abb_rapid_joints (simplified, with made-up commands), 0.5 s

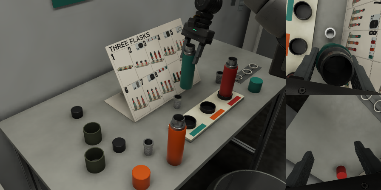R joints 131 53 -126 121 -76 19 108, 437 -382 272, 1 0 -100, -70 71 0, 73. L joints 120 -4 -122 118 -67 16 100, 422 114 202, 8 34 -94, 97 -23 0, 51. Torso joints 760. Base. Camera 24 960 687, 48 -66 -58, -81 -59 0
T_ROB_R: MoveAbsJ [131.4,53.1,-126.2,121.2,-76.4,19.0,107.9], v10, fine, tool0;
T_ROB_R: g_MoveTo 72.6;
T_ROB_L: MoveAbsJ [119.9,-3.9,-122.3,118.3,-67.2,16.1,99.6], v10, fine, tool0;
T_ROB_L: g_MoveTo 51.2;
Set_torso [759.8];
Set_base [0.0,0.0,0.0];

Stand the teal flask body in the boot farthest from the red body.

T_ROB_R: MoveAbsJ [131.2,53.0,-126.2,121.0,-76.4,19.0,107.8], v300, fine, tool0;
T_ROB_L: MoveAbsJ [119.9,-3.9,-122.3,118.1,-67.3,16.4,99.9], v300, fine, tool0;
T_ROB_L: g_MoveTo 41.3;
Set_base [0.1,0.1,13.9];
